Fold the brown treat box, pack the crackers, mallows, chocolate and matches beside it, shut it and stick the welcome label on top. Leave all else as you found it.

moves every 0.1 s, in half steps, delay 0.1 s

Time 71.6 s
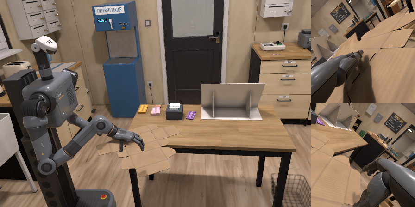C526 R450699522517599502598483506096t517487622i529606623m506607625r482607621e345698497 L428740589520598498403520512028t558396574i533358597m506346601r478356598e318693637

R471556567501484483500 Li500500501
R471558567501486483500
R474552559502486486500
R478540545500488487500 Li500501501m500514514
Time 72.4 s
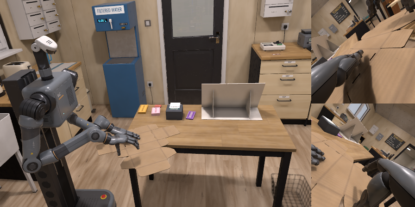C526 R441714542533594507592466520096t517487622i529606623m506607625r482607621e322697502 L428740589520598498403520512028t558396574i533358598m506347601r478356598e318693637

Li500499498r500502501
Li500499498r500500499
R503502500
R504502498 L496518505i500499497
R504502498 Li500499497r500499498
Li500499496m500513512r500499498
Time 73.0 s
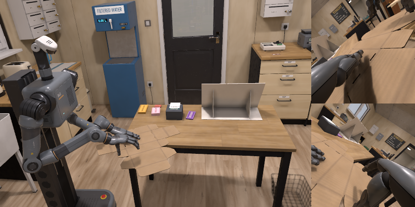C526 R441715542533594508592466520096t517487622i529606623m506607625r482607621e322697502 L428739589520598498403520512027t558396574i533358598m506347602r478357599e318693637

Li500498496r500499497
Li500497493r500499497
R502504501 Li500499499r500499496
R502518501 L496516505i500502503r500498495
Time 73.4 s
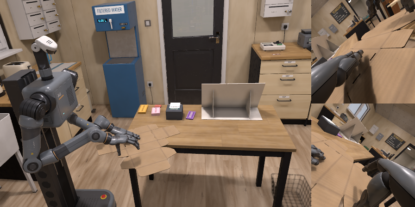C526 R441715542533594508592466520096t517487622i529606623m506607625r482607621e322697502 L428740589520598498403520512028t558396574i533357594m506347601r478357599e318693637

R502534501 Li500502504m500514513r500498495
R502544501 L496514505i500501502r500499497
R502548501 L496512505r500500501
R503542500 L496512505r500500501
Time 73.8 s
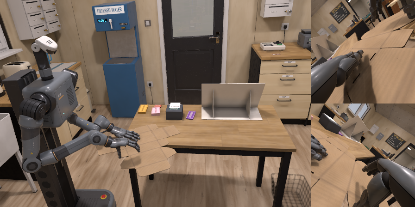C526 R441721542533594508592466520096t517487622i529606623m506607625r482607621e321697503 L428740589519598498403519512028t558396574i533357596m506347601r478355594e318693637

R503532500 L496510505m500515513r500500502
R510518498 Lr500502503
R517506496 Lm500514513r500501502
R519502493500498500500 L493514502m500516514
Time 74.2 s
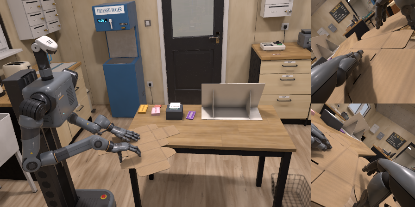C526 R442728542533594507592466520096t517487622i529606623m506607625r482607621e321697504 L427739589519598498403519512028t558396574i533357596m506348601r478354595e318693638

R520500488 L492514501
R524500486500496500500 L487512500
R530500486500494500500 L484514500
R538500485500492500500 L484514500m500516514
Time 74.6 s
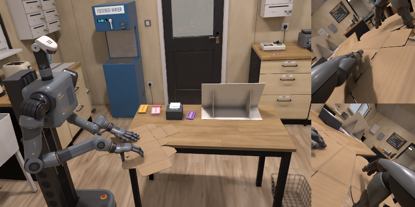C526 R447728540533594508591466522096t518486622i529606623m506607625r482607621e325697501 L426739589519598498403519512027t558396574i533357596m506348602r478355597e317692637

R546498486500492500500 L486514501
R550498490500492500500t498502501 L487514503m500516515
R556498495500492497500t497508503 L491514505
R558498502500492497500t498512504 L492514506m500515514
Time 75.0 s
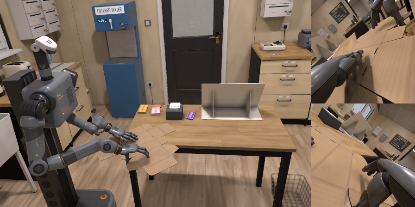C526 R454728537532594510591467526096t518480619i529606623m506607625r482607621e335697494 L424739588519598498403519512027t558396574i533357596m506348602r478356597e315691637

R560498506500492500500t498515505 L494516508m500513513
R565500513501492498500t499517506 L495516509m500513512
R562500513501492498500t498518506 Lm500513512
R541498511t499518506 L496514507m500512512
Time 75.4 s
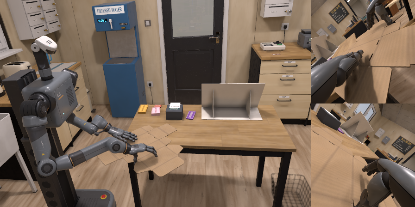C526 R467728537532594511589466532096t517480619i529606623m506607625r482607621e348696492 L423739588519598498403519513028t558396574i533357596m506347602r478356597e315691638

Rt501521507 Lm500513513
R508498509500498497500t502522507 Lm500513513
Rt503524507 Lm500512512
R508498509t503525507
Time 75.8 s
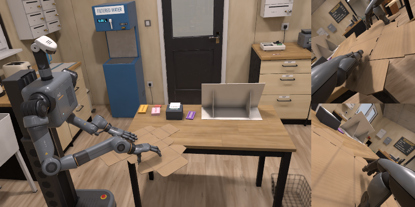C526 R471728537531594512588467534096t514479618i529606623m506607625r482607621e352695491 L423739588518598499403518513028t558396574i533357596m506346601r478356597e314691638

R503496503501500496500t504526507 L499514504
R494494498504500493500t504525507 L498516506
R488494493507500482500t504524506 L496518505
R485492487510500472500t504521505 L496518505
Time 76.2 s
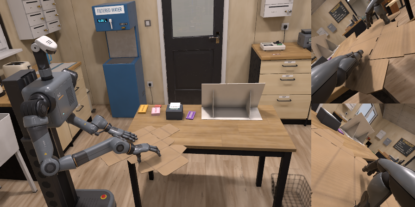C526 R470728536533594513587465534096t516487622i529606623m506607625r482607621e350695490 L423739588518598498402518512028t558396574i533357596m506346600r478355597e314691638

R486492488511500468500 L496518505
R491492495511500468500t501513502 L496520505m500513513
R496492502511500468500t499509501 Lm500514513r500501501
R502492504512500471500t498506501 Li500501501
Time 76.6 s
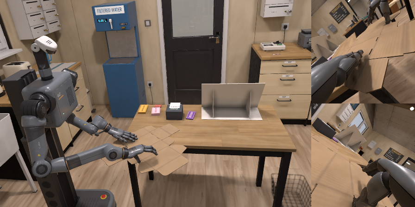C526 R467726534551584520578445531093t520498625i529606623m506607625r482607621e339696491 L423740588519598498403519512029t558396574i533357596m506345599r478355596e314691637

R506494508508500481500t498503500 Lm500516514
R512494510t498503500 Li500501502m500517515r500502502
R514492512t498503500
R511490509t498505501
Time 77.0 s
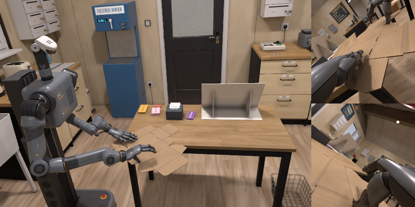C526 R467724535562575524570434527096t518492623i529606623m506607625r482607621e336697495 L423740588519598498403519512029t558396574i533357596m506346599r478355596e314691637

R512490507t499506502 Li500501501m500517515r500502502
R513490506 Li500501501m500517516r500502503
R516492506 Li500501501
R519496505t499513504 Li500501501
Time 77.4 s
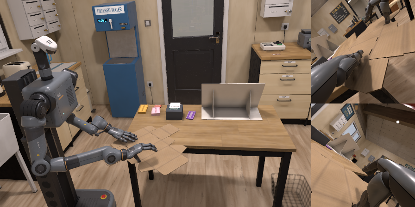C526 R468722535562575524570434527096t517485621i529606623m506607625r482607621e337697495 L423740588520598498403520512028t558396574i533357597m506346600r478356597e314691637

R522498505t499515504 Li500501500m500517516
R522498505t499517505 Li500501501
Rt499520506 Li500501500m500517516r500501501
R513498506t499522506 Li500500499
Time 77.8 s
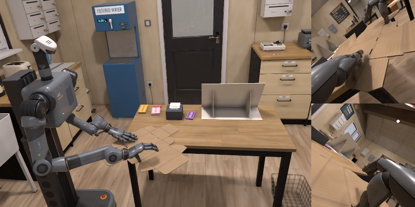C526 R470722535561575524571434526096t518480619i529606623m506607625r482607621e339697495 L423740588520598498403520512028t558396574i533358597m506347601r478356598e314691637

R512498507t498523507 L495520509i500500498
Rt499525507 Li500500498
Rt499526507 Li500500498
Rt500525506 Li500499497m500517516
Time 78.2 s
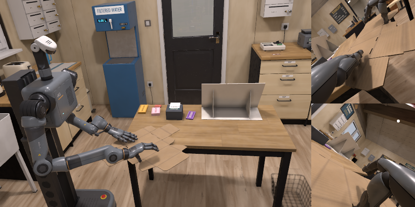C526 R471722535561575524571434527096t516483620i529606623m506607625r482607621e340697495 L423740588520598498403520513028t558396574i533358597m506347601r478356597e314691638

Rt500523505 Li500498496
Rt500511502 L496520502i500498495m500517516
Rt500503500 L496520502i500497494
R501500498t501498500 Li500497494
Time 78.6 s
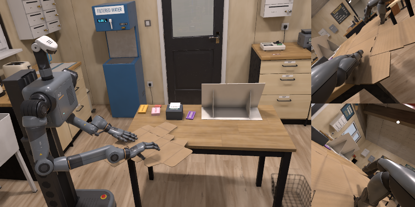C526 R472722537562575524570433527087t516504626i529606623m506607625r482607621e341698496 L423740589520598498403520512028t558396574i533357597m506347601r478356598e313691637

Rt501495499 L496518502i500501501r500501500
R501502498t500491498 Lr500501500
Rt500490498 Lr500500499
Rt500490497 Li500502503r500499500
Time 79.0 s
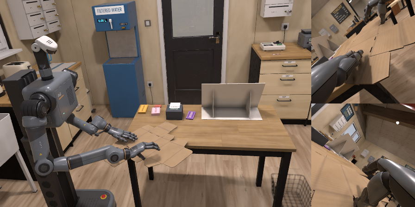C526 R472721536563574525569433527090t517500625i529606623m506607625r482607621e341698495 L423740588520598498403520511029t558396574i534356594m506347601r478357597e313691637

R500500500t500491497 Li500501502r500499500
Rt500492497 L497518503i500500501
R500500503t500493498
hold
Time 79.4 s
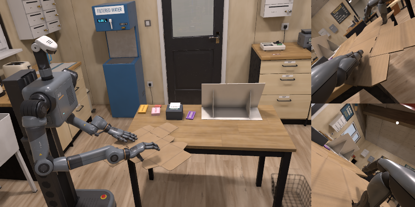C526 R472721536563574524569433527096t517491623i529606623m506607625r482607621e340698496 L423740588520598498403520512028t558396574i533357596m506347601r478355597e313691637

Rt501498500 L496518505m500518516
hold
hold
Rt501501500
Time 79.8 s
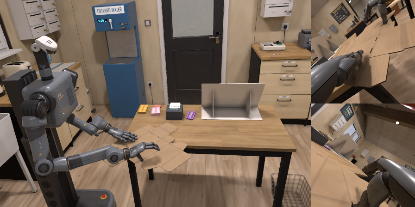C526 R472721536563574524569433527096t517486622i529606623m506607625r482607621e340698496 L423740588520598498403520512028t558396574i533357596m506347601r478355597e313691637

hold
R497500497t501501500 L497520503
R493500496 L499520502
R488500495t501500500 L502518501
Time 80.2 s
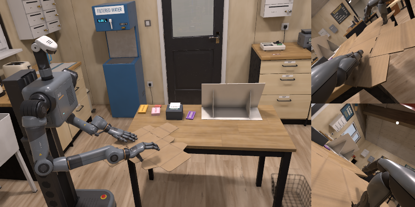C526 R472721536563574525569433527096t517488622i529606623m506607625r482607621e340697495 L423740588520598498403521512028t558396574i533357596m506347601r478355597e314691637

R488500495 L503518500
R493500496t501500500
hold
R502500501
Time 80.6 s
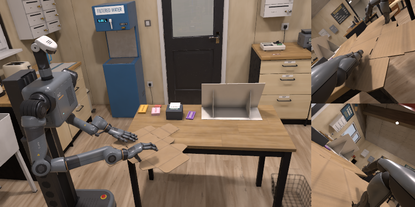C526 R469721535563574525569433527096t517489622i529606623m506607625r482607621e338697494 L424740588521598498403521512027t558396574i533357596m506348602r478355597e314691637

hold
Rt501500500 Lm500516514
hold
Rt501501499
Rt501502500
Rt501502500 Lm500515514
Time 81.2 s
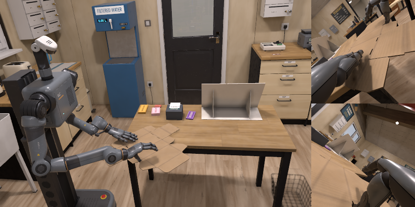C526 R469721535563574525569433527096t517490622i529606623m506607625r482607621e338697494 L424740587521598498403521512027t558396574i533357596m506348602r478355597e314691637

Rt501502501
Lm500515513
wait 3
Rt502502500 Lm500516514
hold
hold
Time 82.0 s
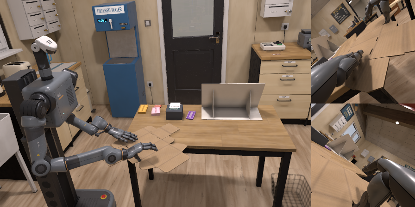C526 R469721535563574524569433527096t517492622i529606623m506607625r482607621e338697494 L424740587521598498403521512027t558396574i533357596m506348602r478355597e314691637

Lm500516515
hold
hold
Lm500514514
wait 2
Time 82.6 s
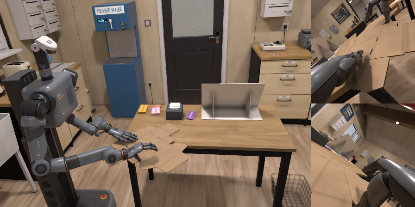C526 R469721535563574525569433527096t518492622i529606623m506607625r482607621e338697494 L424740587521598498403521512028t558396574i533357596m506348602r478355597e314691637

Lm500514513
Lm500515514
hold
Lm499513513
hold
Lm499513512
Lm499512512
hold
Lm499513512
Lm499514513
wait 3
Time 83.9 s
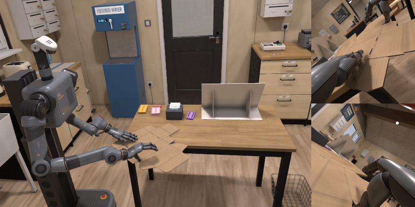C526 R469721535563574524569433527096t518492622i529606623m506607625r482607621e338697494 L424740588521598498403521512028t558396574i533357596m506347601r478355597e314691637

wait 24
Lm499514513
hold
hold
Lm499514513
Lm499514513
Lm499514513
Lm499514513
Lm499514513
Lm499514513
Lm499514513
Lm499514513
Lm499514513
Lm499514513
Lm499514513
Lm499514513
Lm499514513
Lm499514513
Lm499514513
Lm499514513
Lm499514513
Lm499514513
Lm499514513
Lm499514513
Lm499514513
Lm499514513
Lm499514514
Lm499514514
Lm499514514
Lm499514514
Lm499514513
Lm499513513
Lm499513512
Lm499513513
Lm499513513
Lm499514513
Lm499513512
Lm499513512
Lm499514513
Lm499514513
Lm499514513
Lm499514513
Lm499514513
Lm499514513
Lm499514513
Lm499514514
Lm499514514
Lm499514514
R506500502500498500500 L497518503m499514514
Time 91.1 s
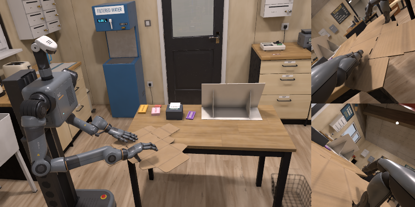C526 R469721535563574525569433527096t518492622i529606623m506607625r482607621e338697494 L424740588521598498403521512028t558396574i533357596m506347601r478355597e314691637

R513500506 L495518506m499514514
R522498511500494500500 L492518506m499514513
R527496515500492500500 L489518507m499513513
R528496516500490500500 L486518507m499513513
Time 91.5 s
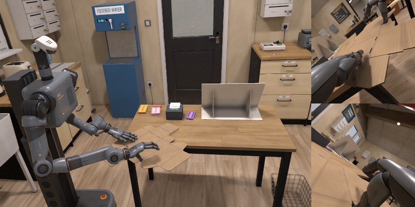C526 R471721536562574526568433529096t518491622i529606623m506607625r482607621e341697492 L423740588520598498403520512029t558396574i533357596m506346601r478355597e313691637

R529498519500490500500t500502501 L486518507i500501501m499515514
R524498515500492500500 L488516505m499515514
R517500511t499502501 L489516504m499515515
R509500505500498500500 Lm499516515
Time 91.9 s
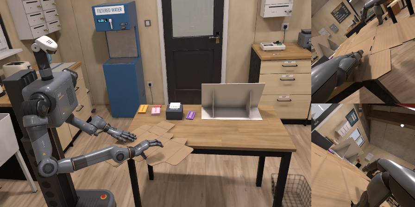C526 R477720540560574530566433534096t519490622i529606623m506607625r482607621e350694488 L421740589520598498403520511029t558396574i533357596m506346600r478355596e312690637

R503500503 L493518502i500502502m499516516
Lm499517516
Rt499502500 Lm499517516
Lm499517516
Rt498502500 Lm499518516
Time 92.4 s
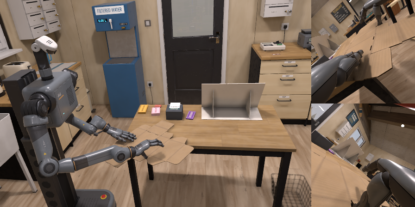C526 R478720541560574531565433534096t518491622i529606623m506607625r482607621e351694488 L421740589520598498403520511028t558396574i533357596m506346600r478355596e311689638

Li500502502m499518516r500501500
Lm499518516
Li500502502m499518516r500501500
Li500502503m499518516
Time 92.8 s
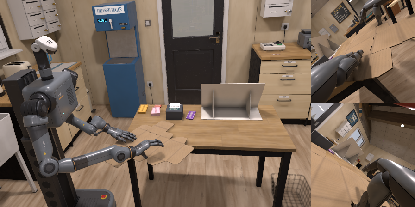C526 R478720541560574531566433534096t518491622i529606623m506607625r482607621e351694488 L421740589520598498403520511028t558396574i533358596m506347601r478356596e311689638

Lm499518516
Lm499518516r500500501
Li500501501m499518516
Lm499518516
Lm499518516
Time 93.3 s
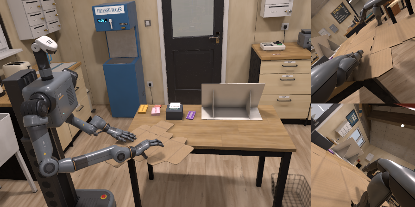C526 R478720541560574531566433534096t518491622i529606623m506607625r482607621e351694488 L421740589520598498403520511028t558396574i533358597m506347601r478356597e311689638

Lm499518517
Lm499518517
Lm499519517
Lm499519517
Lm499519517
Lm499519517
Lm499519517
Lm499519516
Li500500501m499519516
Lm499519516
Lm499519517
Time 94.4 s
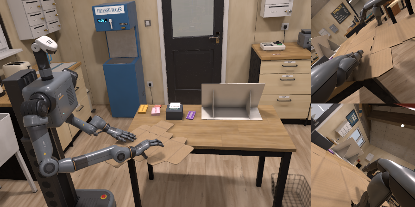C526 R478720541560574531566433534096t518491622i529606623m506607625r482607621e351694488 L421740589520598498403520511028t558396574i533357597m506347601r478356597e311689638

Li500501500m499519517
Li500500499m499519517
Li500500499m499519517
Li500501500m499519517r500500499
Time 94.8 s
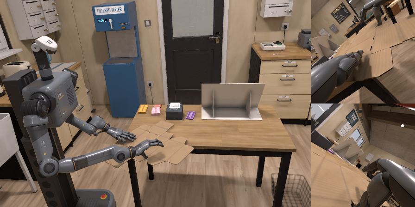C526 R478720541560574531566433534096t517491622i529606623m506607625r482607621e351694488 L421740589520598498403520512028t558396574i533357596m506347601r478356597e311689638

Li500500501m499519517
Lm499520517
Lm499520518
Li500501500m499520518r500500501
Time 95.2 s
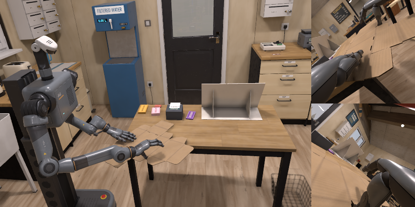C526 R478720541560574531566433534096t517491622i529606623m506607625r482607621e351694488 L421740589520598498403520512028t558396574i533357596m506347601r478356596e311689638

Li500500499m499520518
Li500500499m499520518
Li500501500m499520518
Li500500501m499520518
Lm499520518
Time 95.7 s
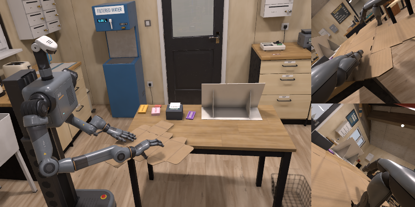C526 R478720541560574531565433534096t517491622i529606623m506607625r482607621e351694488 L421740589520598498403520512028t558396574i533357596m506347601r478356597e311689638

Lm499520518
Lm499520517
Li500499498m499520517
Lm499520517
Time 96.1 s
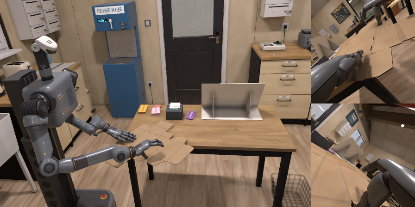C526 R478720541560574531565433534096t517491622i529606623m506607625r482607621e351694488 L421740589520598498403521512028t558396574i533357596m506347601r478356597e311689638

Li500499499m499520517
Li500501501m499520517
Lm499520517
Lm499520517
Lm499520517
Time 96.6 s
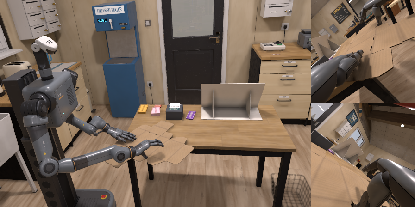C526 R478720541560574531566433534096t517491622i529606623m506607625r482607621e351694488 L421740589520598498403521512028t558396574i533357596m506347601r478356597e311689638

Lm499520517
Lm499520517
Lm499520517
Lm499520518
Lm499520518
Lm499520518
Lm499520518
Lm499520517
Lm499520517
Lm499520517
Lm499520517
Lm499520517
Lm499520517
Lm499520517
Lm499520517
Lm499520517
Lm499520517
Lm499520517
Lm499520517
Lm499520517
Lm499520517
Lm499520517
Lm499520517
Lm499520517
Lm499520517
Lm499520517
Lm499520518
Lm499520518
Lm499520518
Lm499520518
Lm499520517
Lm499520517
Lm499520517
Lm499520517
Lm499520517
Lm499520517
Lm499520517
Lm499520517
Lm499520517
Lm499520517
Lm499520517
Lm499520517
Lm499520517
Lm499520517
Lm499520517
Lm499520517
Lm499520517
Lm499520517
Lm499520517
Lm499520517
Lm499520517
Lm499520517
Lm499519517
Lm499519517
Lm499519517
Lm499520518
Lm499520518
Lm499520518
Lm499520517
Lm499520517
Lm499520517
Lm499520517
Lm499520517
Lm499520517
R508500506499496502500 L489520501m499520517
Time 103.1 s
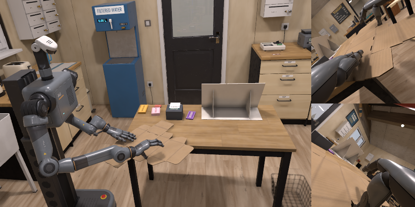C526 R478720541560574531565433534096t517491622i529606623m506607625r482607621e351694488 L421740589521598498403521512028t558396574i533357596m506347601r478356597e311689638

R518500513499492502500 L482520500m499520517
R530500520500488500500 L478518498m499520517
R538500526500484500500 L480518496m499520517
R544498529500484500500 L485520496m499520517
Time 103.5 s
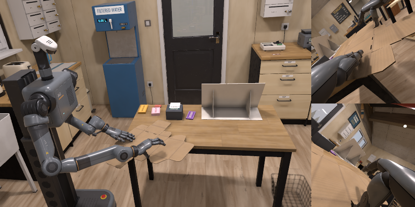C526 R481721544558574534564433538096t517491622i529606623m506607625r482607621e357692485 L419740589520598498403520511028t558396574i533357596m506347601r478356597e309688637

R545498527502486501500 Lm499520517
R545500530500488500500 L497520500m499520517
R543500533500488500500 L500520503m499520517
R543500533500488500500 L505520507m499519517
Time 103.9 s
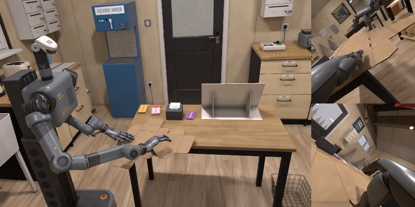C526 R488720550554574540560433543096t518490622i529606623m506607625r482607621e372684482 L418740588521598498403521511028t558396574i533357596m506347601r478356597e309688637

R543498533500490500500 L509520508m499519517
R543500533500492500500 L512520510m499519517
R541500535500492500500 L515520513m499519517
R535500529499494502500 L515520513m499519517
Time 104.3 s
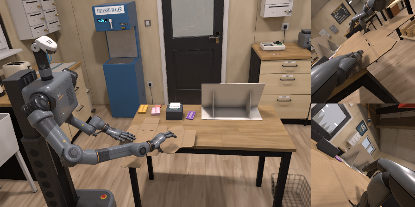C526 R497720557551574544556433548096t518490622i529606623m506607625r482607621e386677486 L420740588521598498403521512028t558396574i533357596m506347602r478356597e311689637

R526500519499496502500 L511520512m499519517
R515502510 L505520509m499519516
R506500502500498500500 Lm499518516
R502500501t498503501 Lm499518516
